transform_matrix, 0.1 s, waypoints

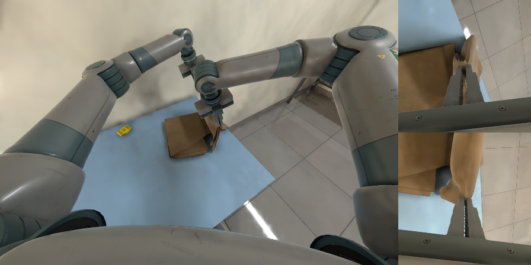R 537 -48 206, 22 -25 -94, 36 -88 31, 3. L 771 49 207, 2 -32 -95, 36 -88 31, 7. Base. Head 5 52. Camera 132 7 651, 61 5 -79, 9 -100 0
right matrix: 0.907 0.362 0.217 0.537 0.410 -0.878 -0.248 -0.048 0.101 0.313 -0.944 0.206; gripper: 0.003
left matrix: 0.932 0.362 0.022 0.771 0.350 -0.881 -0.320 0.049 -0.096 0.305 -0.947 0.207; gripper: 0.007
base: 0.000 0.000 0.000
head: 0.089 0.909

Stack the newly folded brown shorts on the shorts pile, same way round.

right matrix: 0.905 0.369 0.214 0.526 0.410 -0.890 -0.200 -0.021 0.117 0.268 -0.956 0.199; gripper: 0.000
left matrix: 0.927 0.375 0.001 0.760 0.360 -0.890 -0.281 0.076 -0.104 0.260 -0.960 0.199; gripper: 0.005
head: 0.098 0.907
